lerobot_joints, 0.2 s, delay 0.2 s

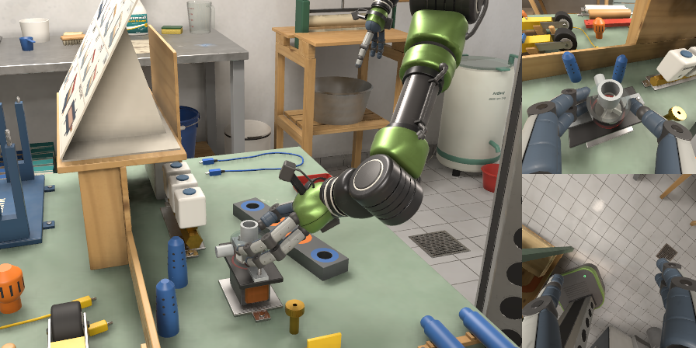R joints 55 -7 100 37 -111 53, 326 -442 172, 16 -6 -99, -24 -97 3, 126, tips 0 -75 146, 12 74 147, -12 74 147. L joints 79 24 29 57 -90 -18, 361 627 98, 80 19 -57, 23 -97 0, 50, tips 0 34 145, 12 -33 146, -12 -34 146. Torso joints 845. Base. Camera 121 1376 548, 27 -88 -39, -96 -29 1
{"right_j1.pos": 55.0, "right_j2.pos": -6.9, "right_j3.pos": 100.4, "right_j4.pos": 36.5, "right_j5.pos": -111.1, "right_j6.pos": 53.2, "right_grip.pos": 100, "right_thumb_x.pos": 0.0, "right_thumb_y.pos": -74.8, "right_thumb_z.pos": 145.6, "right_index_x.pos": 11.5, "right_index_y.pos": 73.6, "right_index_z.pos": 146.7, "right_middle_x.pos": -11.5, "right_middle_y.pos": 73.6, "right_middle_z.pos": 146.7, "left_j1.pos": 78.9, "left_j2.pos": 24.4, "left_j3.pos": 28.6, "left_j4.pos": 57.1, "left_j5.pos": -89.8, "left_j6.pos": -17.7, "left_grip.pos": 40, "left_thumb_x.pos": 0.0, "left_thumb_y.pos": 33.9, "left_thumb_z.pos": 144.8, "left_index_x.pos": 11.5, "left_index_y.pos": -33.3, "left_index_z.pos": 146.5, "left_middle_x.pos": -11.5, "left_middle_y.pos": -33.6, "left_middle_z.pos": 146.4, "t1.pos": 845.0, "forward.pos": 0.0, "left.pos": 0.0, "turn_left.pos": 0.0}

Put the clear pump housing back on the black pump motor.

{"right_j1.pos": 54.9, "right_j2.pos": -6.9, "right_j3.pos": 100.6, "right_j4.pos": 36.5, "right_j5.pos": -111.1, "right_j6.pos": 53.4, "right_grip.pos": 100, "right_thumb_x.pos": 0.0, "right_thumb_y.pos": -74.8, "right_thumb_z.pos": 145.6, "right_index_x.pos": 11.5, "right_index_y.pos": 73.6, "right_index_z.pos": 146.8, "right_middle_x.pos": -11.5, "right_middle_y.pos": 73.6, "right_middle_z.pos": 146.7, "left_j1.pos": 78.8, "left_j2.pos": 26.9, "left_j3.pos": 23.1, "left_j4.pos": 57.1, "left_j5.pos": -88.2, "left_j6.pos": -20.3, "left_grip.pos": 28, "left_thumb_x.pos": 0.0, "left_thumb_y.pos": 7.5, "left_thumb_z.pos": 136.4, "left_index_x.pos": 11.5, "left_index_y.pos": -10.3, "left_index_z.pos": 140.5, "left_middle_x.pos": -11.5, "left_middle_y.pos": -9.7, "left_middle_z.pos": 140.5, "t1.pos": 844.8, "forward.pos": 0.1, "left.pos": 0.1, "turn_left.pos": 0.0}
